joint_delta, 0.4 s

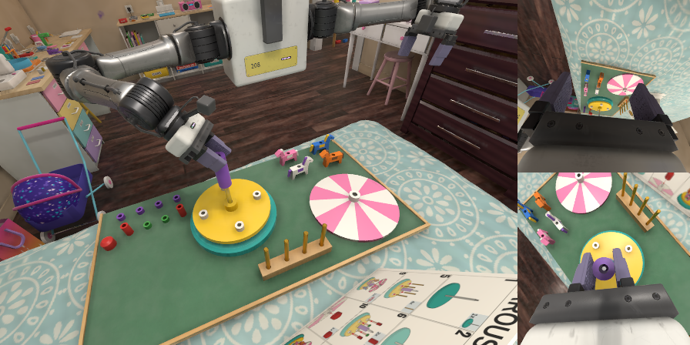R joints 98 72 -98 109 113 -52 149, 520 -312 228, 33 58 -75, 87 -50 0, 30. L joints 87 70 -66 118 108 -98 -36, 419 321 290, 1 -24 -97, 100 4 0, 94. Torso joints 169. Base. Camera 926 -345 542, -70 20 -68, 36 93 -9

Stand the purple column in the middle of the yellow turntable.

R455497459499476575473489 L500499500499500500500500
